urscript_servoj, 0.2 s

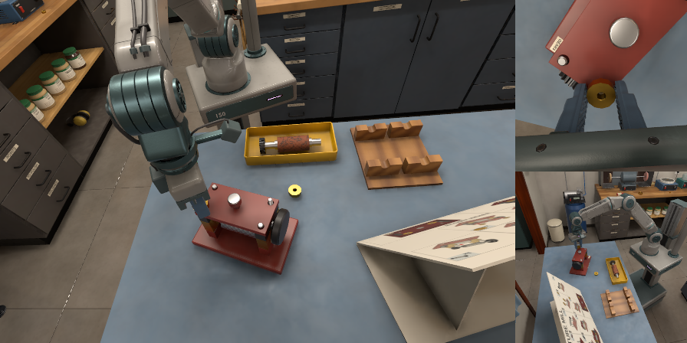R joints 27 39 18 70 -12 73 -103, 642 -179 137, 0 -1 -100, 100 6 0, 29. Torso joints 459. Camera 947 -120 548, -62 11 -77, 32 94 -12
servoj([0.4793, 0.6742, 0.3221, 1.2143, -0.2177, 1.2815, -1.7932])
rq_move(189)
set_torso([0.459])

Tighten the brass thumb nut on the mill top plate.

servoj([0.4210, 0.6613, 0.2113, 1.2182, -0.1418, 1.2692, -1.3283])
rq_move(212)
